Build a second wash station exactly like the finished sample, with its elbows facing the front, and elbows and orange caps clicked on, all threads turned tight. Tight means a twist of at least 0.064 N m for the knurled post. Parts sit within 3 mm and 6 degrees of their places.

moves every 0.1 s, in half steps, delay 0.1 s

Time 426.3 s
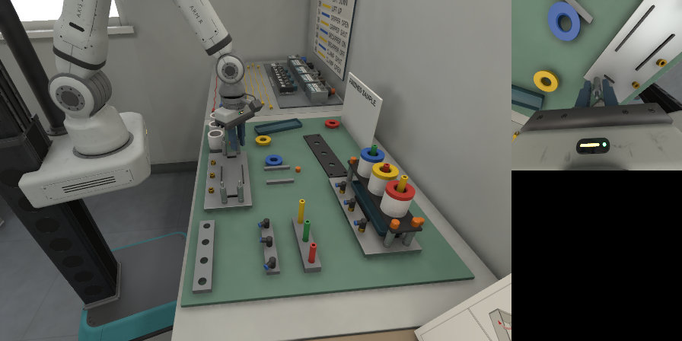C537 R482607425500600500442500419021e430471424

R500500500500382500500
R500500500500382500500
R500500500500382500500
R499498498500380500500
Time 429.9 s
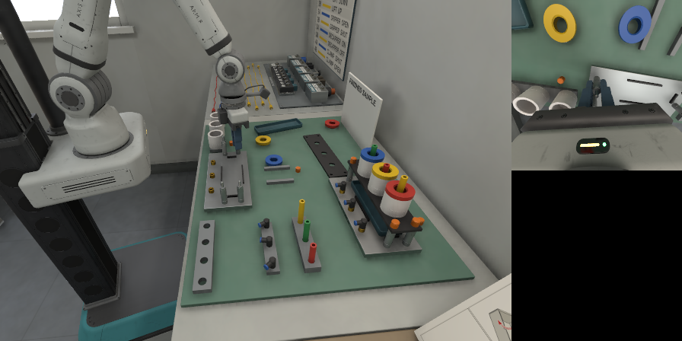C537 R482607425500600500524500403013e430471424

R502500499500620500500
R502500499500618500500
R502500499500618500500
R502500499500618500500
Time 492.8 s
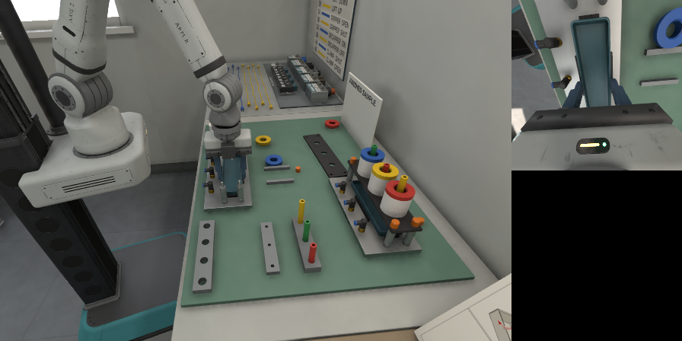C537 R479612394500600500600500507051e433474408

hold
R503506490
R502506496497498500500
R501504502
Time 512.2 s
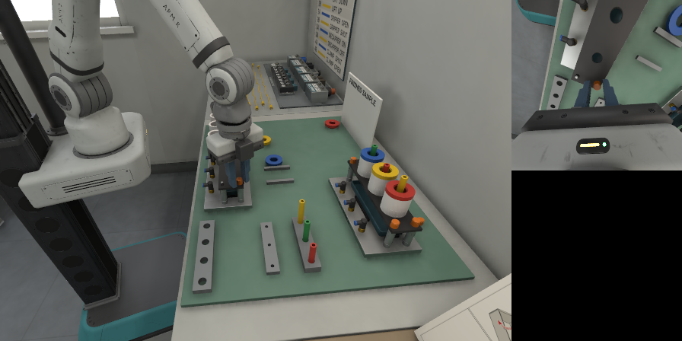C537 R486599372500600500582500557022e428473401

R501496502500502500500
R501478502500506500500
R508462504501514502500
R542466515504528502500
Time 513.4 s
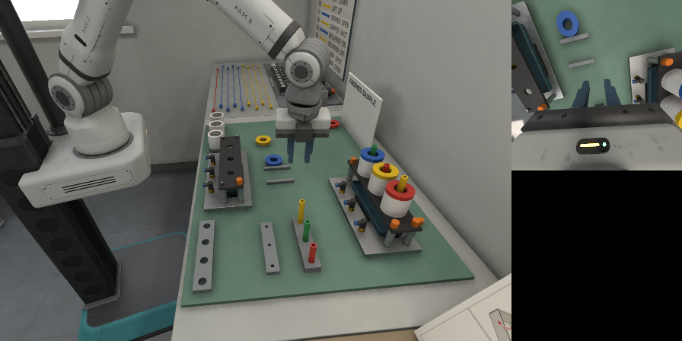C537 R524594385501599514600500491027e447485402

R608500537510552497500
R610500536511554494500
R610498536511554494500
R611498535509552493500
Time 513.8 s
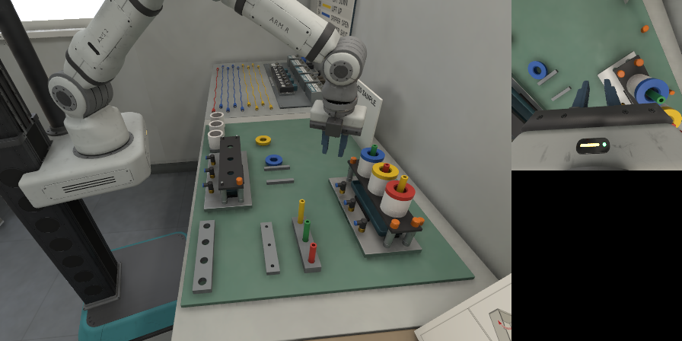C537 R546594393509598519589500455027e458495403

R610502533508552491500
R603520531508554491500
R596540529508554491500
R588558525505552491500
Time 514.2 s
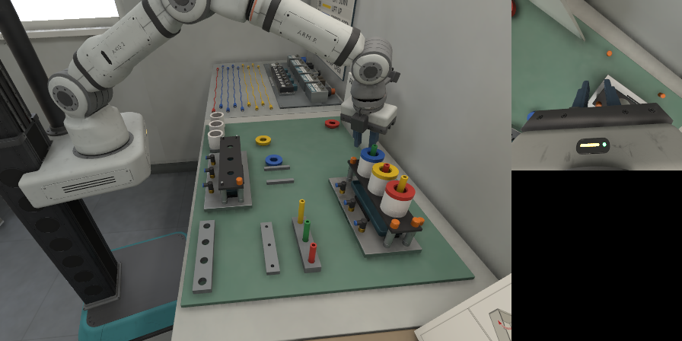C537 R568596400521596519567500426027e467508405

R579562520505548491500
R557550514504536492500
R536534507502524493500
R518516504
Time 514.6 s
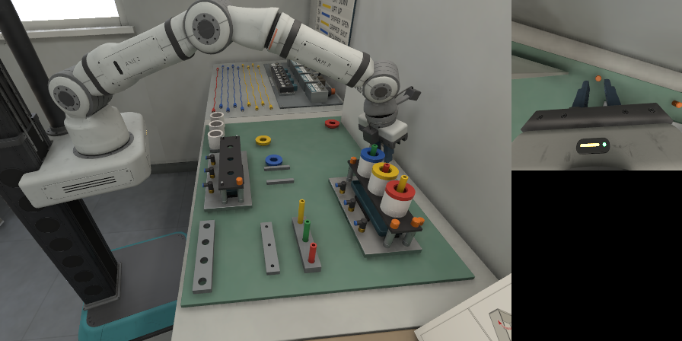C537 R582607404531594515542500409027e475522408

R507506499500504497500
hold
hold
R498498501
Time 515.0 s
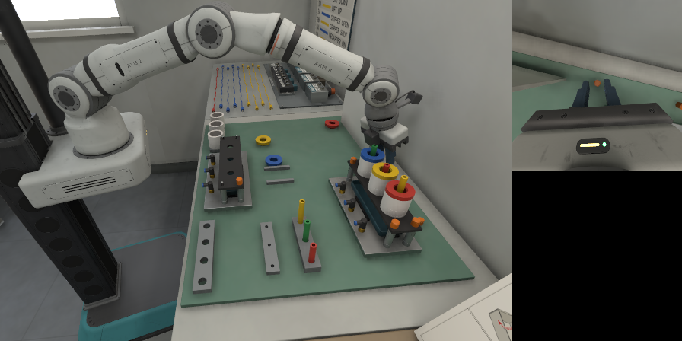C537 R584609404533593514539500408027e476525408

hold
hold
hold
R503516500
R504534502
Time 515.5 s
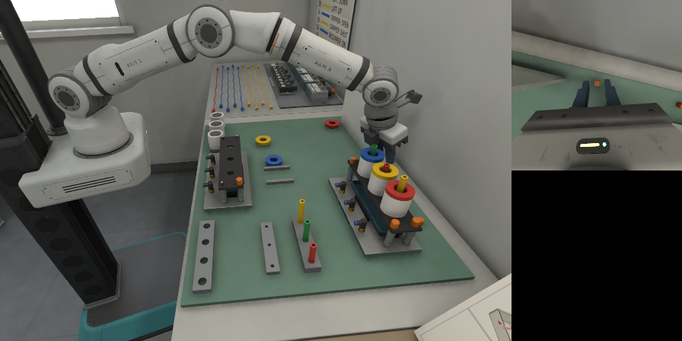C537 R584609404533593514539500408027e476525409

R504544502
R503536500
R499520498
hold
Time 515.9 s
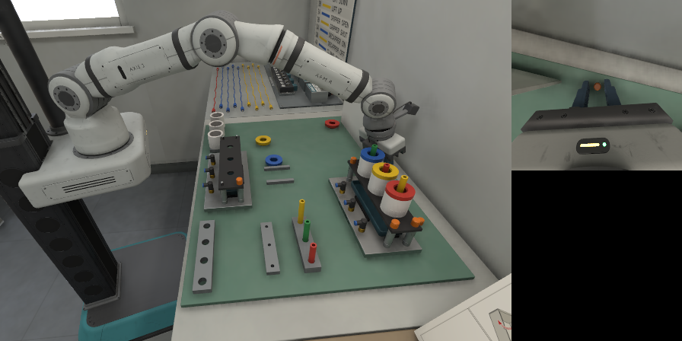C537 R584616404533593514539500408027e478529408

hold
R500500500500500500473
R500500500
hold
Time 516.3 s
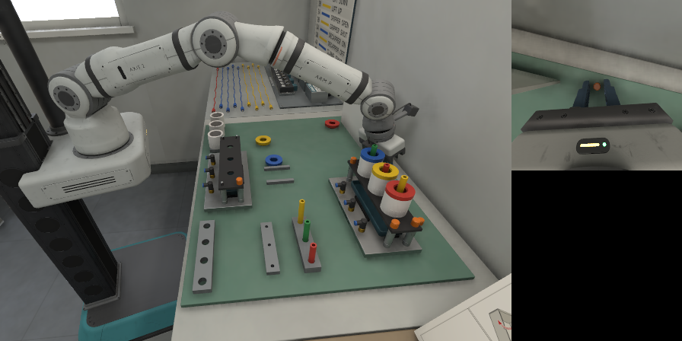C537 R584617404533593514539500408021e478530408

hold
hold
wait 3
R496478501
R487458503
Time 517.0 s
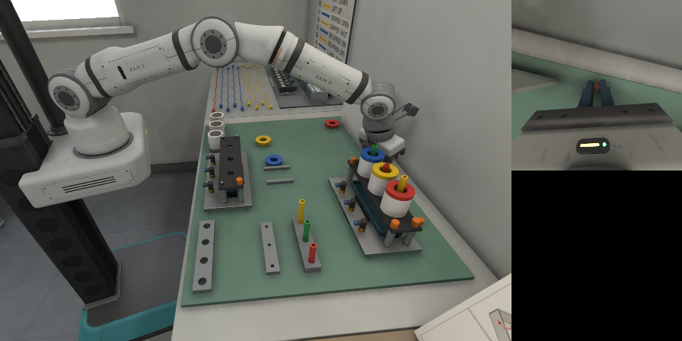C537 R584617404533593514539500408013e478530408

R456442509
R426444515
R404454520
R392470521
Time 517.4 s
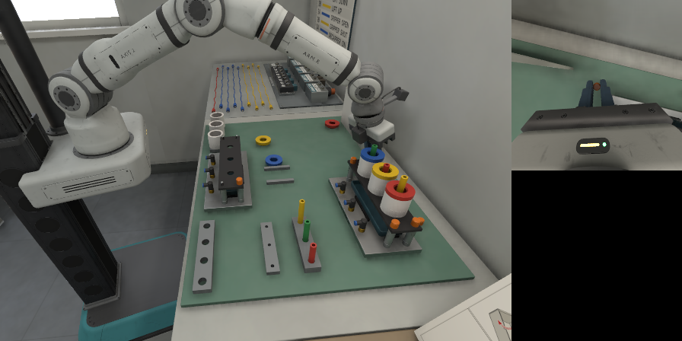C537 R574606406534593514539499408013e472515410

R389484521
R389486521
R390486522
R389488524
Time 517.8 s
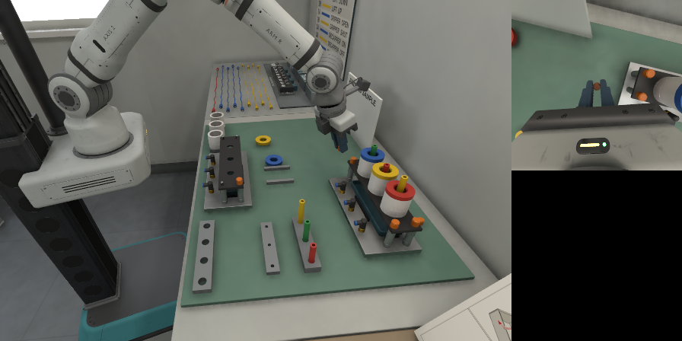C537 R552602411534593514539499408013e459494412

R389488524
R390486522
R390486522
R390486522
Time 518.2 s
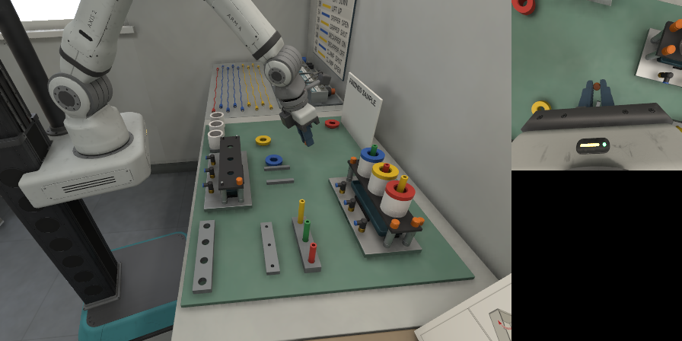C537 R530599415533593514539499408013e445481415

R390486522
R392486521
R390488522
R390488522
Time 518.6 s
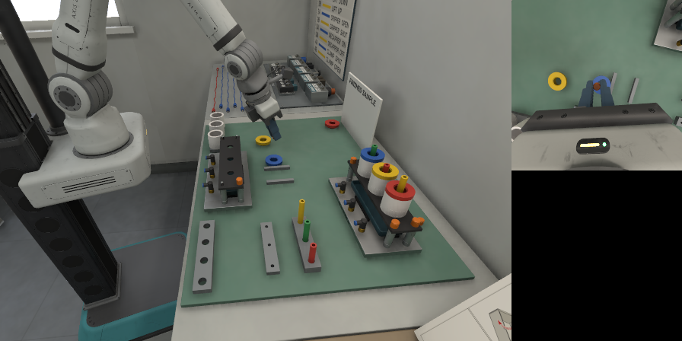C537 R507596420533593514539499408013e430471418

R394488520
R401490519
R424494516
R450498511
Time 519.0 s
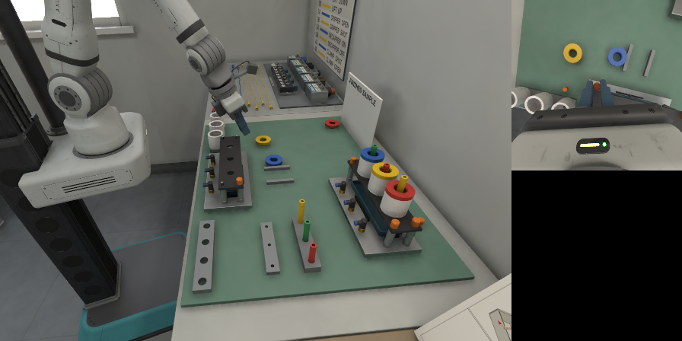C537 R486594424533593514539500408013e414464420

R477502503
R493502501
R500500500
hold
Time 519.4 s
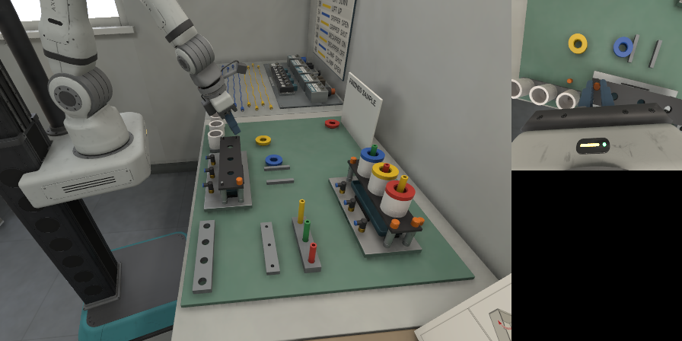C537 R482594425533593514539500408013e409463421

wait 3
R503506500
R503512500500502500500
R503514500
R501512502
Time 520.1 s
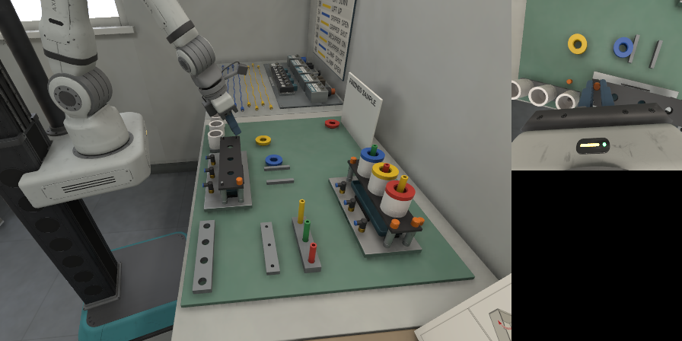C537 R482595425533593514539500408013e411463421

R500510500
R500510500
R500510500
R500514500
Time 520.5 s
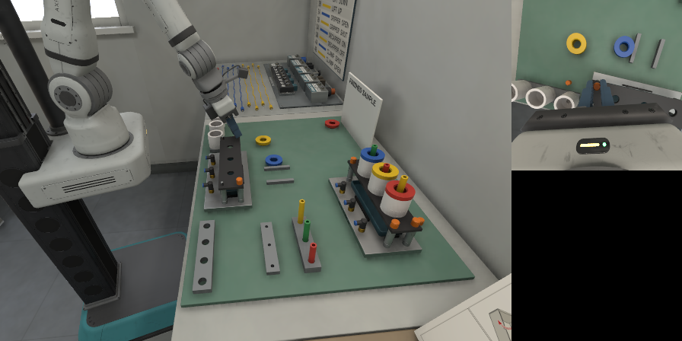C537 R482597425533593514539500408013e413464421

hold
hold
hold
R499502498
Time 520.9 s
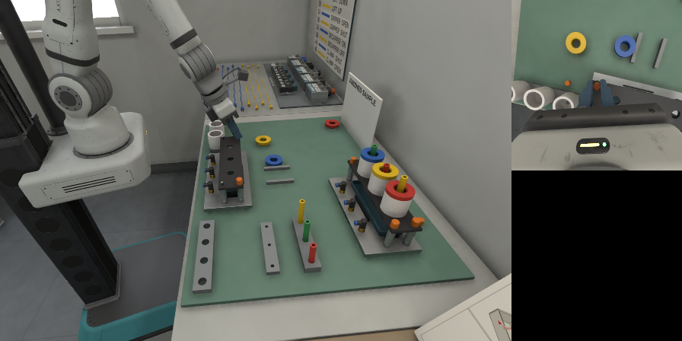C537 R482598425533593514539500408013e414464421

hold
R499504498
R500506500
R500510500
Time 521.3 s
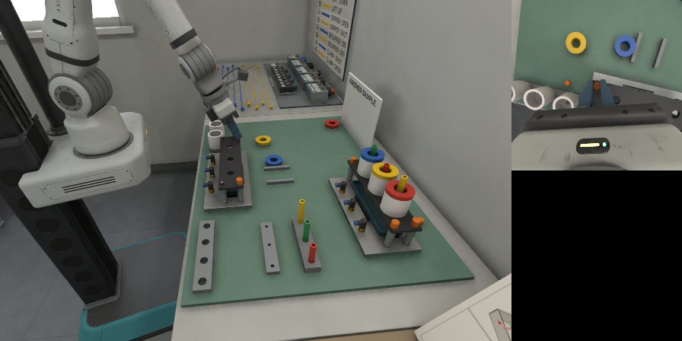C537 R482598425533593514539500408013e414464421

R503514500
R503520500
R503524500
R503526500
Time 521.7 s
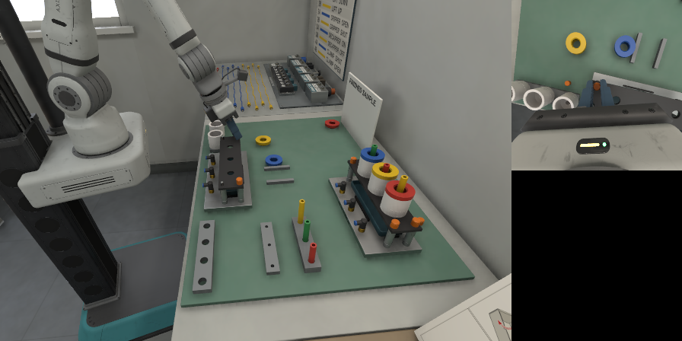C537 R482599425534593514539500408013e415464421

hold
R503522500
R503514500
R500508500
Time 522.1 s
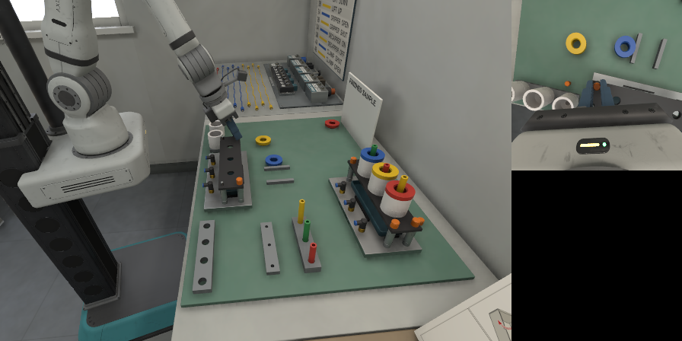C537 R482599425534593514539500408013e415464421

R499502498
R499498498
hold
hold
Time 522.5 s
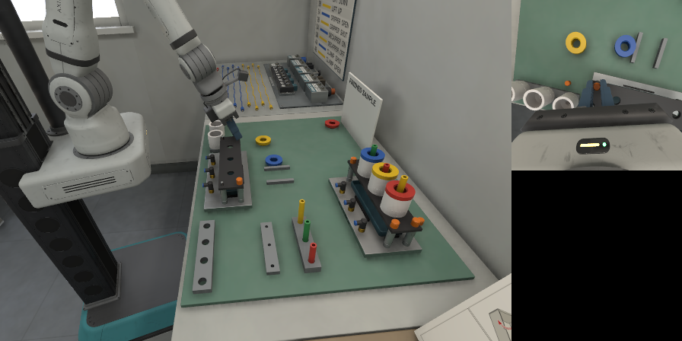C537 R483599425533593514539500408013e414464421

hold
R500500500
hold
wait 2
R500500500500500500510
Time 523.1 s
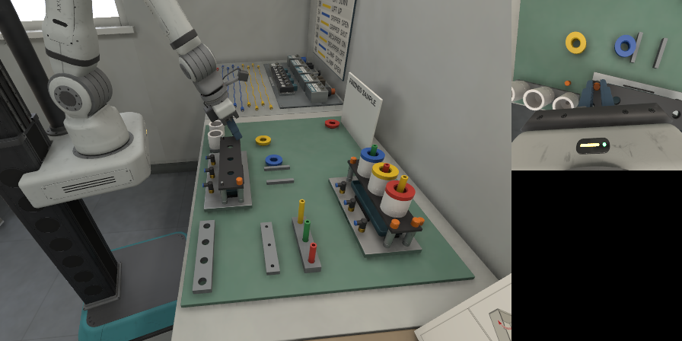C537 R483599425533594513538500408013e415464421

R500500500500500500508
hold
hold
R498492501
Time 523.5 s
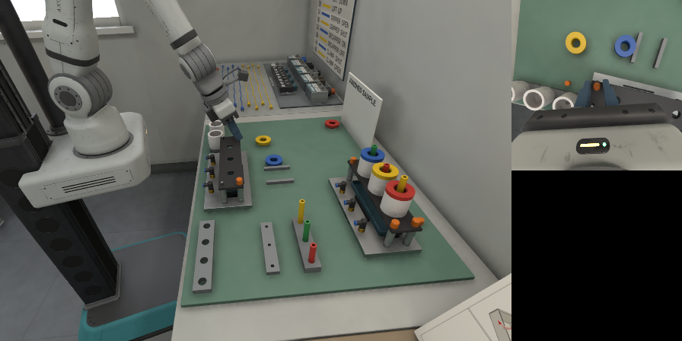C537 R483599425533593513538500408021e415464421

R497476500498500507500
R496460498496498511500
R495442497492498519500
R492426496489500524500
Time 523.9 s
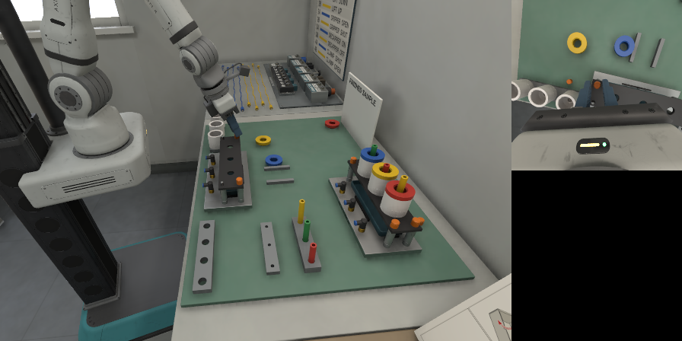C537 R482594425529595512539500408021e411463421

R491412495487502528507
R491404492486502531500
R492412493488500530500
R495434497490500523500
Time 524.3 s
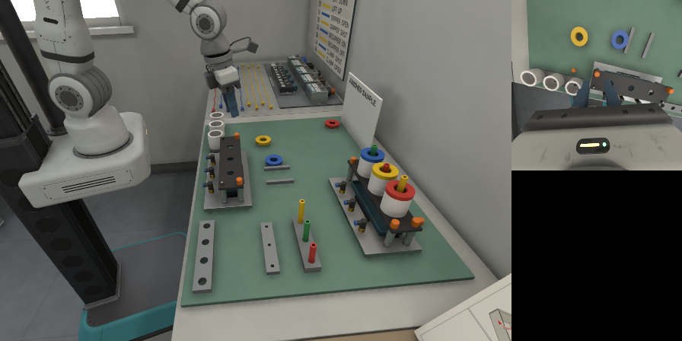C537 R481577424512599505539500408028e401461423

R497462500494500515500
R498484501
hold
hold
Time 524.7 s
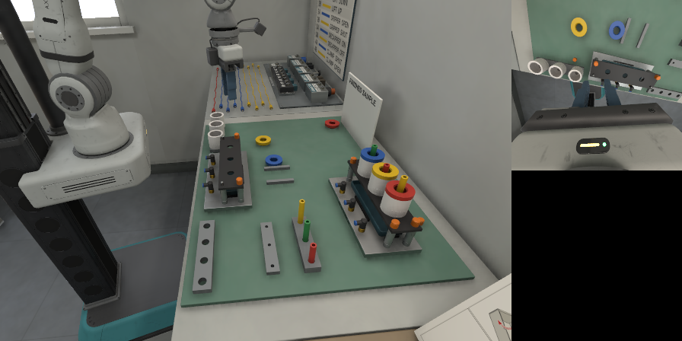C537 R480568424500600500539499408028e400461424

hold
hold
B498500495
B494500485
B490500471
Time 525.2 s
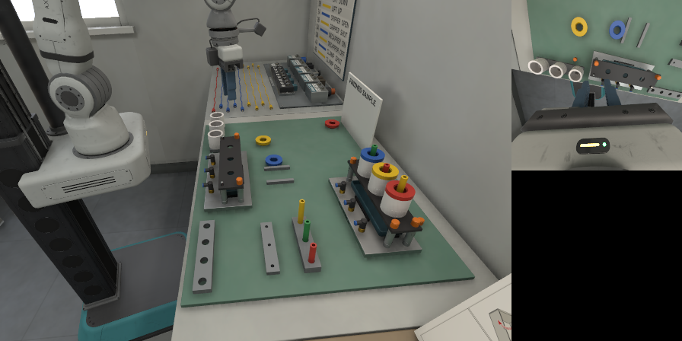C537 R480568424500600500539500408028e400461423

R498498497 B485500456
B481500441
R500500497 B477501426
B474501413
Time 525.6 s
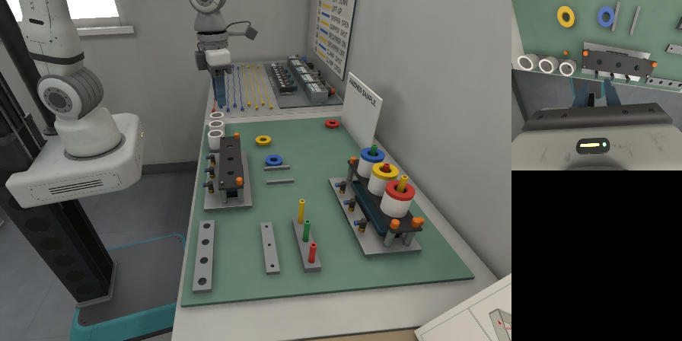C537 R473568413500600500531500405028e395461420

R500500497 B471501402
B469501392
B468501382
R502502499500502500500 B467503375
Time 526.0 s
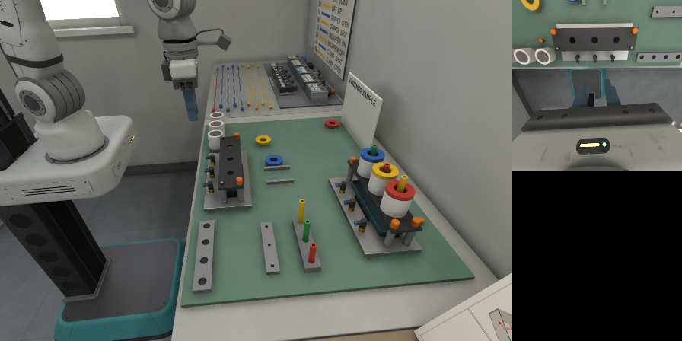C537 R459568392500600500514500401028e383461414

B467503370
B470501374
R503502495 B471502375
B470505383
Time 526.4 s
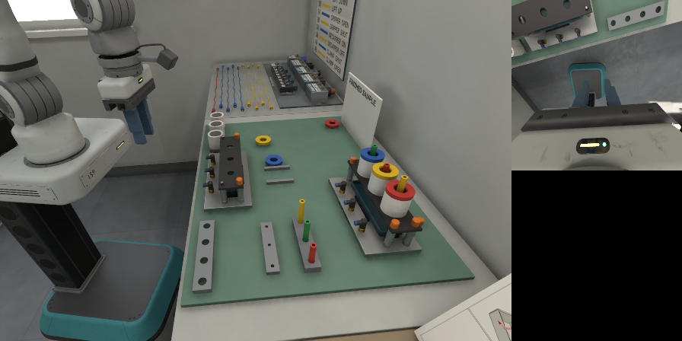C537 R438568368500600500489500401028e369461407

B474502396
R503502498 B478501407
B481503419
R499496511 B485502435
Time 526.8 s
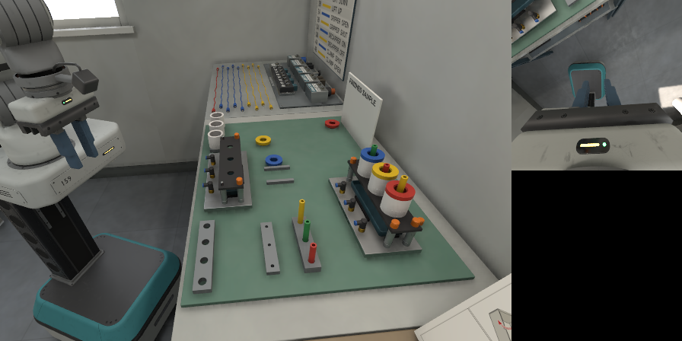C537 R416568352500600500469500405028e356461404

R503500500500498500500 B491501451
R503504495 B494502467
B501502474
R502500503 B507501471
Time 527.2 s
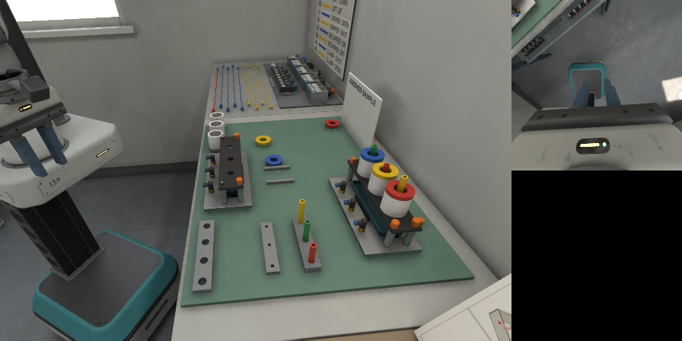C537 R407568347500600500462500408028e351461403

B513502460
B518501446
B524500431
R499502496 B528500417
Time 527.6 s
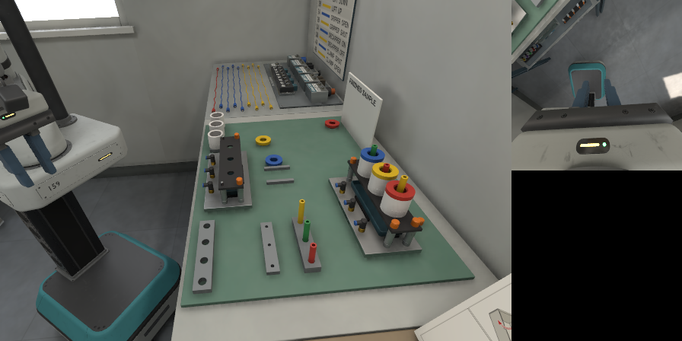C537 R406568337500600500455500411028e353461399

B532499405
B535498395
R499500496 B536496387
B533497386
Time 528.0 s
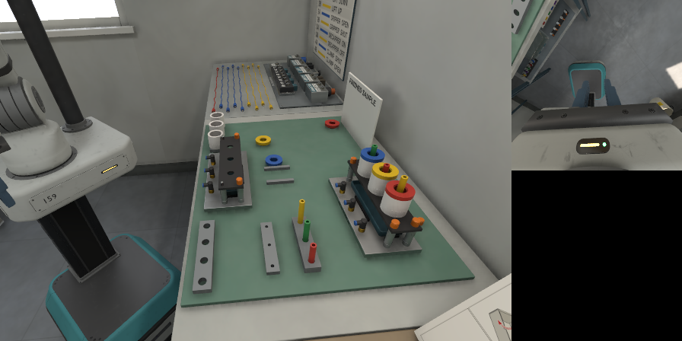C537 R401568317500600500439500420028e360461388

B533494390
B531491406
B526492421
R503498508 B520492436
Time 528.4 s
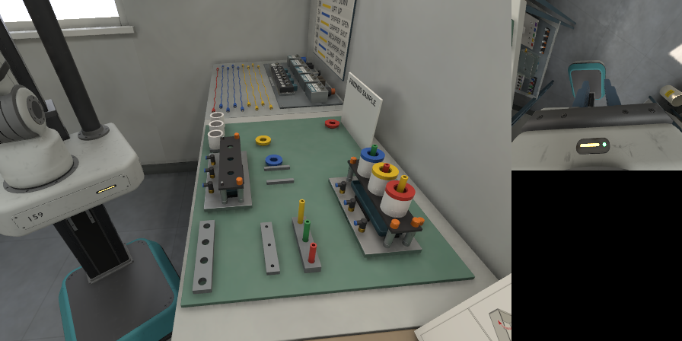C537 R385569295500600500421500438028e364461375

B516487465
R499504493 B508487483
B501487497
R503496508 B500486508
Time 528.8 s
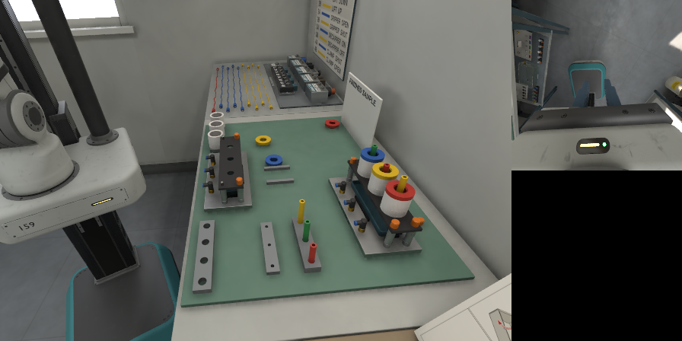C537 R378568288500600500415500447028e365461367

B501486517
B503486530
B505487544
B507487558
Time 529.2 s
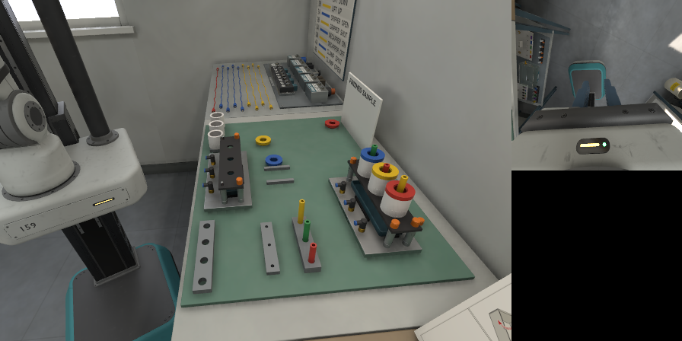C537 R381568288500600500416500445028e366461366

B509488573
R503500500 B511488588
B514490602
R503500500500498500500 B515491613
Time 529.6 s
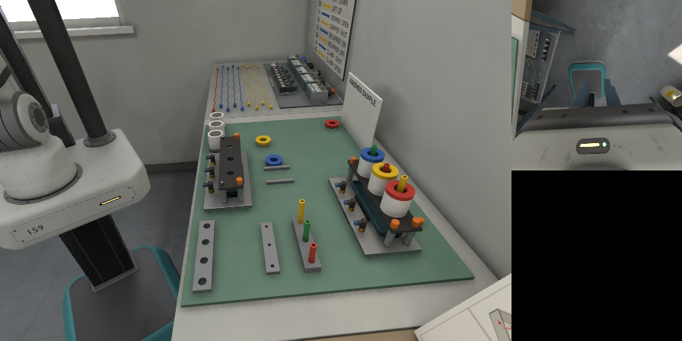C537 R395568287500600500422500437028e371461364

B516492624
R501500502 B518494633
B520496639
B520496643
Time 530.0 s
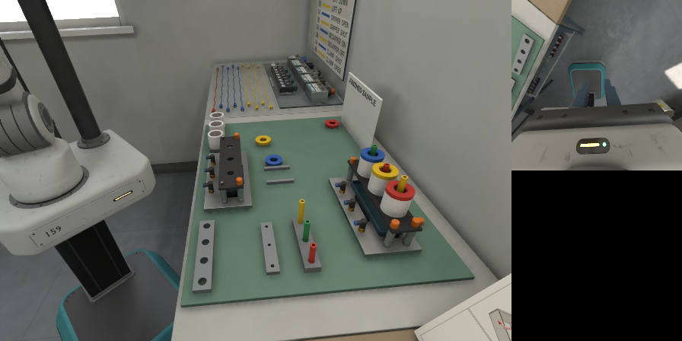C537 R419568291500600500437500422028e380461362

B520497646
B523502641
B524502637
B521500633
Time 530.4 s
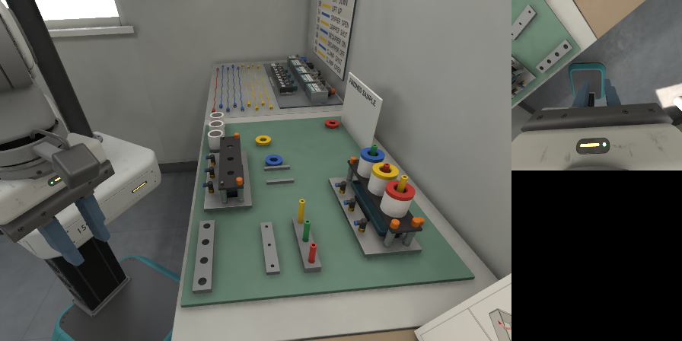C537 R449568305500600500460499409028e392461362

B522505624
B522507614
B518503605
B520508594
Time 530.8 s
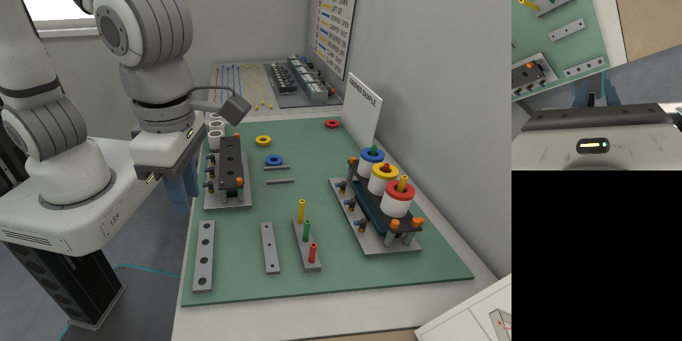C537 R473568325500600500486500401028e403461364

R504500502 B519511579
B514506564
B512507556
B511511540
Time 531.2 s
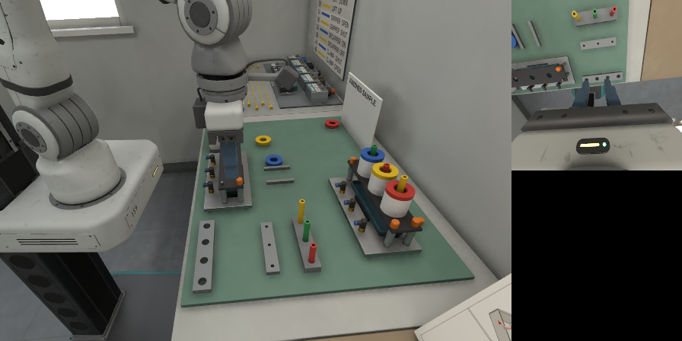C537 R487568342501600500506500400028e412461369

R506504508498502501500 B506509530
B503510522
B501511511
R502502503
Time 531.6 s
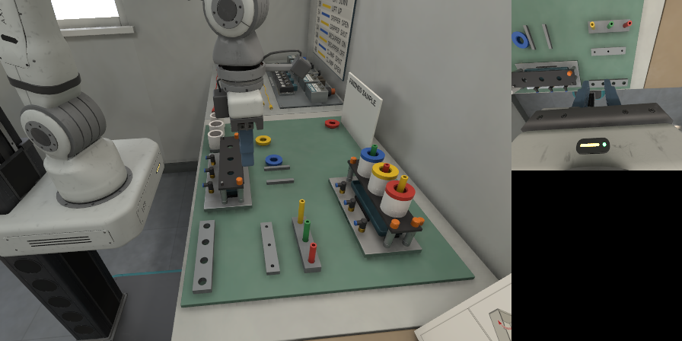C537 R493568351500600500513500401028e416461372

R499500496
hold
hold
hold
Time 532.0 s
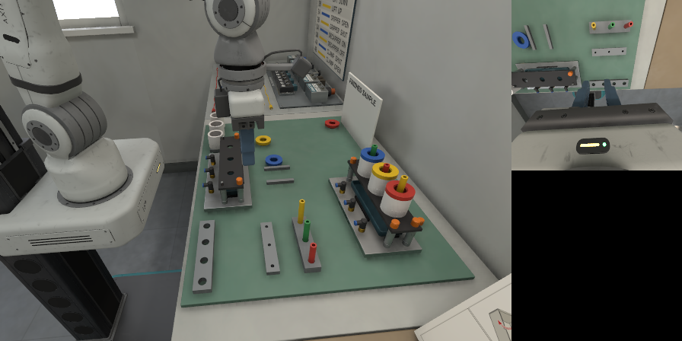C537 R493568351500600500513500401028e416461372

hold
hold
hold
hold
R503500500 B500500500
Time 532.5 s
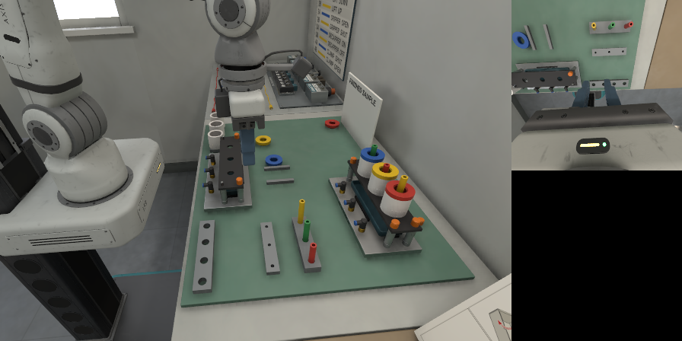C537 R493568351500600500513500401028e416461372

R521502501500496500500
R545504503502490499500
R578510502502484499500
R599512503502478499500
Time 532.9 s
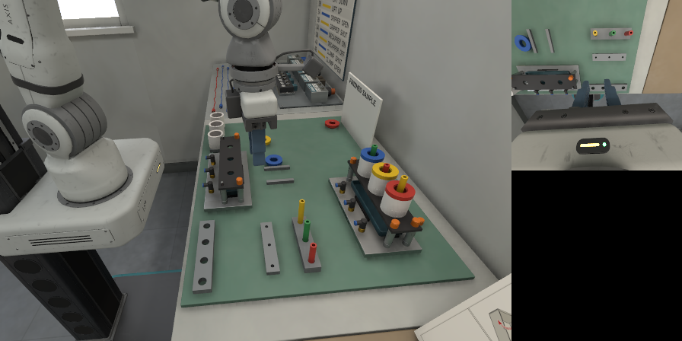C537 R499569351501600500517500401028e420461371

R612512504499476498500
R613512505500476497500
R613512505500476497500
R613512505500474497500
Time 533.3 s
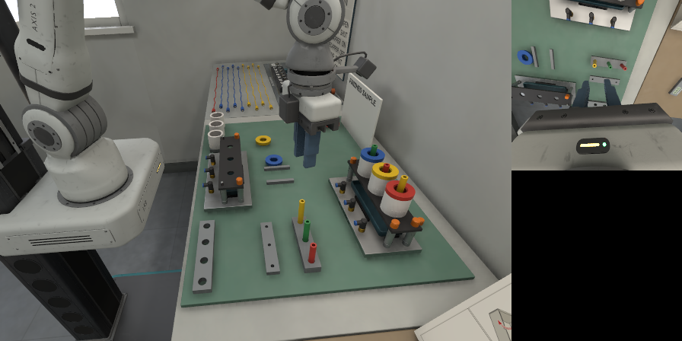C537 R521571352501600501533500406028e438467368

R613512505500474497500
R612512504500476497500
R612512504500476497500
R613514505500476497500
